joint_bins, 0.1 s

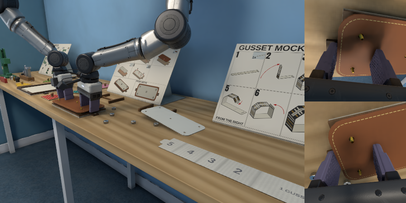R joints -18 1 -82 80 -22 -68 118, -45 121 33, 8 14 -99, 50 85 16, 57. L joints 0 59 -84 106 16 -41 45, 60 298 33, -8 -14 -99, -51 -85 16, 58. Torso joints 649. Base. Camera -769 -296 275, 94 21 -27, 21 -98 -1

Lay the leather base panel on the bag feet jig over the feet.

128 128 128 128 128 128 128 190 128 128 128 128 128 128 128 189 128 128 128 128
